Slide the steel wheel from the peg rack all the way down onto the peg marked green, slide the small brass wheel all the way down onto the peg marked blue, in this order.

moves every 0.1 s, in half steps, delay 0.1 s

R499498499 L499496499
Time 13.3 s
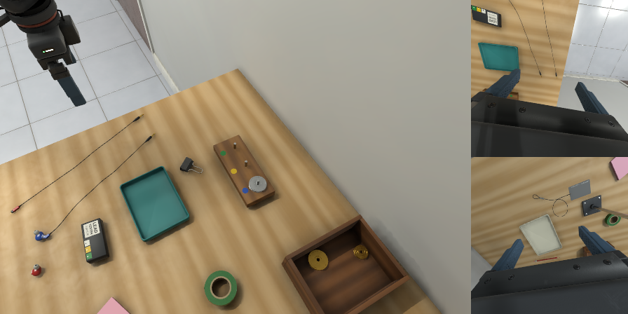C559 R496605197500600500461500592110e436567086 L421614360500600500461500592110e297574387

L499496499 B501500500
B504500499
B509500498
B513500498
B517500498
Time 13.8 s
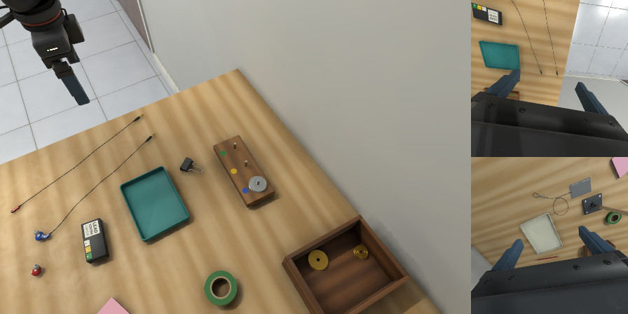C559 R498605197500600500461500592110e437567086 L423614360500600500461500592110e300574388

B521500496
B524500495
R497496497 B526500496
B528500496
B529500495
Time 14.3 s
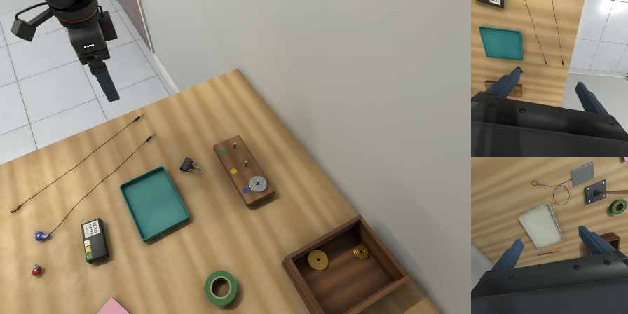C559 R511606199500600500463500593110e449567089 L439614363500600500463500593110e316574393

B531500494
B531500494
B530499495
B529499495
B527500495
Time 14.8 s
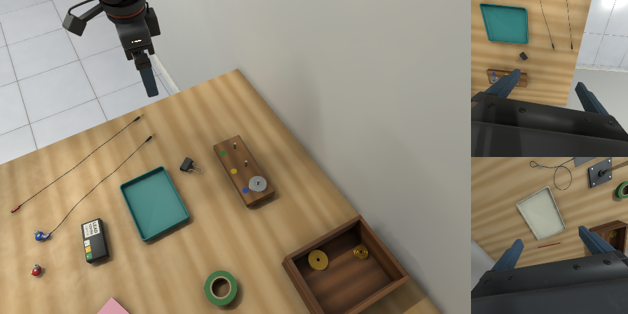C559 R526605200500600500465500594110e462567091 L458614366500600500465500594110e336574398

B524500496
B522500497
B519500497
L499498499 B515500497
B510500498
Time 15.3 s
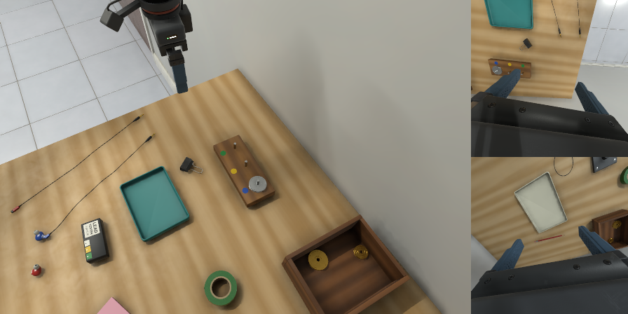C559 R536605201500600500466500594110e469567093 L469614368500600500466500594110e346574401

B506500499
hold
hold
hold
hold
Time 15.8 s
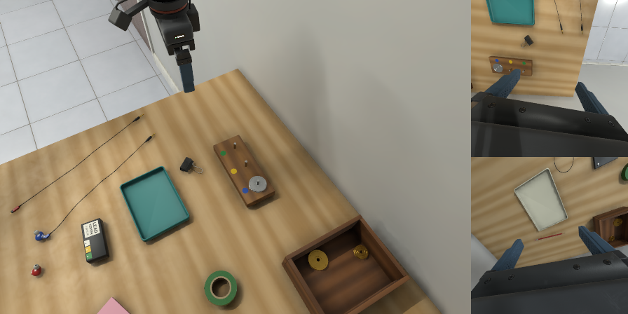C559 R538605201500600500466500594110e472567093 L471614368500600500466500594110e350574402

hold
R499498499 L504502493500494500460
L510506484500486500460
L518510476500476500460
L525516472500470500460
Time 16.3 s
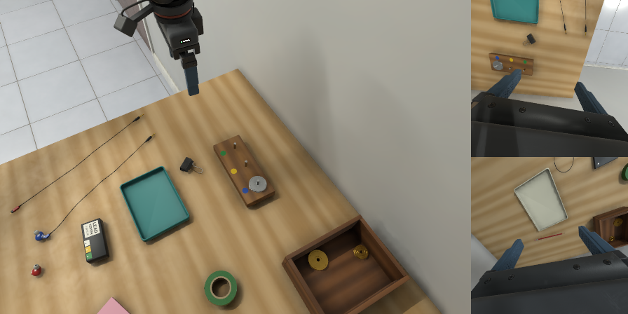C559 R538605201500600500466500594110e472567093 L474616365500600500457500590085e353575401

L530520467500466500469
L531522466501464499500
L531522466501462499500
L532522465500462500500e555508479
L531520466500464500500
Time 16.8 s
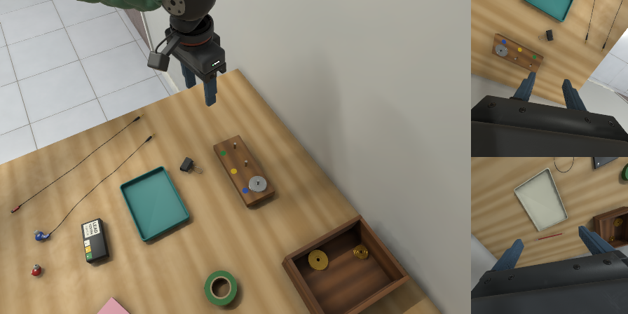C559 R538605201500600500466500594110e472567093 L482622357500600500431500573054e361577398

L534520463500462500500
L531520466500464500500
L531520466500464497500
L531522466500462497500
L531522466500462500500
